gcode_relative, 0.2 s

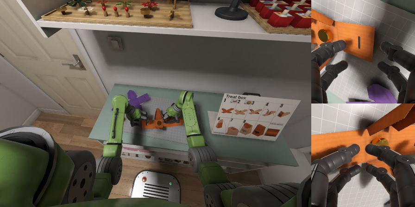R 501 -9 850, -9 36 -93, -25 89 38, 7, tips 19 -12 147, 18 11 147, -18 11 146, -18 -11 147. L 455 158 868, 10 -36 -93, -24 90 -37, 50, tips 18 33 146, 18 -33 147, -18 -33 147, -18 33 147. Base. Camera 106 11 1580, 58 9 -81, 15 -99 0

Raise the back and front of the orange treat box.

T1 G91 G1 X-1.5 Y3.0 Z-7.4 A0.0 B0.0 C0.0 S7.6
T2 G91 G1 X-1.2 Y1.0 Z-10.7 A-0.1 B0.1 C0.5 S43.9
T2 M100 (thumb) 0.0 -5.0 -0.8
T2 M100 (index) 0.0 4.7 0.0
T2 M100 (middle) 0.0 5.3 0.0
T2 M100 (ring) 0.0 -4.5 0.2
